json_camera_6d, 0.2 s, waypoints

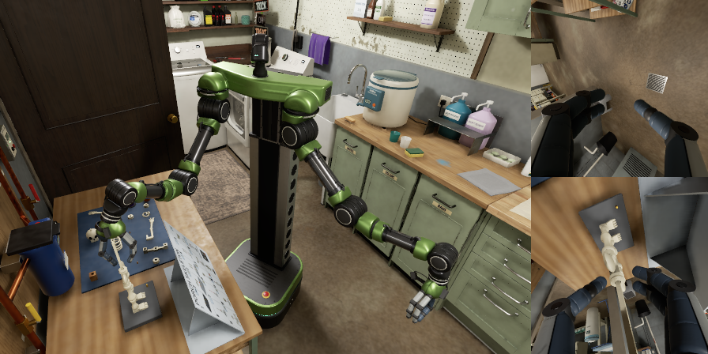R -492 282 1043, 22 95 24, 96 -26 14, 35, tips 0 -26 145, 12 26 147, -12 25 146. L 518 479 1043, -48 88 7, 72 34 61, 40, tips 0 29 146, 12 -28 147, -12 -28 147. Base. Camera 1069, 2 -83 -55
{"right": {"position": [-0.492, 0.282, 1.043], "rotation": [-0.190, -0.196, 0.962, 0.957, -0.255, 0.136], "gripper": 0.035, "thumb": [0.000, -0.026, 0.145], "index": [0.012, 0.026, 0.147], "middle": [-0.012, 0.025, 0.146]}, "left": {"position": [0.518, 0.479, 1.043], "rotation": [-0.508, -0.340, 0.791, 0.718, 0.340, 0.607], "gripper": 0.040, "thumb": [0.000, 0.029, 0.146], "index": [0.012, -0.028, 0.147], "middle": [-0.012, -0.028, 0.147]}, "base": [0.000, 0.000, 0.000]}

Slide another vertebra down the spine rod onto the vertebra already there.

{"right": {"position": [-0.513, 0.244, 1.097], "rotation": [-0.109, -0.203, 0.973, 0.976, -0.208, 0.066], "gripper": 0.035, "thumb": [0.000, -0.026, 0.145], "index": [0.012, 0.026, 0.147], "middle": [-0.012, 0.025, 0.146]}, "left": {"position": [0.518, 0.479, 1.043], "rotation": [-0.508, -0.339, 0.791, 0.718, 0.340, 0.607], "gripper": 0.040, "thumb": [0.000, 0.028, 0.146], "index": [0.012, -0.028, 0.147], "middle": [-0.012, -0.027, 0.147]}, "base": [0.000, 0.000, 0.000]}
